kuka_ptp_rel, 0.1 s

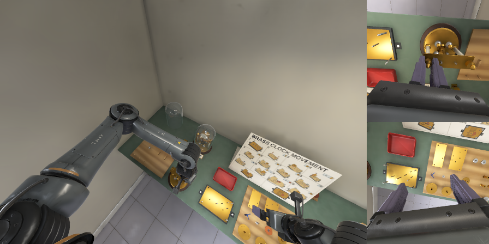R joints 90 62 -102 129 -69 -19 -46, 404 -248 261, 24 9 -97, 35 -94 0, 94. L joints 74 29 -105 111 -73 -21 163, 355 113 138, 0 0 -100, 13 99 0, 15. Torso joints 656. Base. Camera 221 40 880, 49 32 -81, 55 -84 0

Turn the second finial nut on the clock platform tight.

L: PTP_REL {A1 0.71, A2 -0.16, A3 -0.92, A4 0.09, A5 0.75, A6 0.35, A7 -11.98}
L: GRIP(0.0)
